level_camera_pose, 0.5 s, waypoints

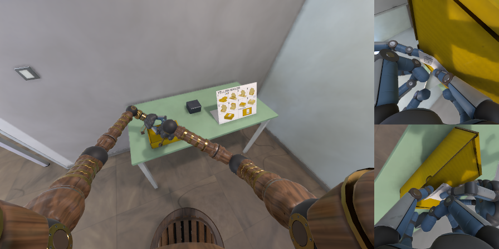R -147 755 583, -19 84 51, -31 -55 78, 30, tips 0 -25 186, -26 0 114, 0 25 173, -95 0 179. L -169 776 636, 82 57 -12, -58 80 -16, 13, tips 0 -1 178, 34 0 132, 0 -34 132, -34 0 132. Base. Camera 865, 0 75 66, 100 0 0
R463689396481584551469445578030t500500500i500500500m500500500r500500500 L458694409582557488442580484013t500500500i500500500m500500500r500500500 B500500500

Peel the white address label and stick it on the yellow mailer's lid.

R463690396481584551469445578052t500477503 L458696409581557488442580483035t500523509m500500501
